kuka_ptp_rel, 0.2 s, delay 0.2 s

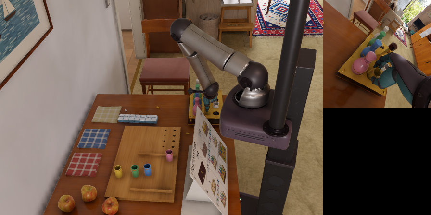R joints 16 71 -21 121 16 -35 39, 317 -280 91, -1 0 -100, 29 -96 0, 26, tips 16 26 124, 24 67 125, 6 68 125, -11 43 56, -22 42 51. Torso joints 840. Base. Camera -72 1106 1200, 34 -72 -61, -92 -38 -7

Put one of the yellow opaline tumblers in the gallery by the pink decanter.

PTP_REL {A1 0.16, A2 0.86, A3 0.17, A4 -0.69, A5 0.17, A6 -0.17, A7 0.05}
GRIP(11.6)
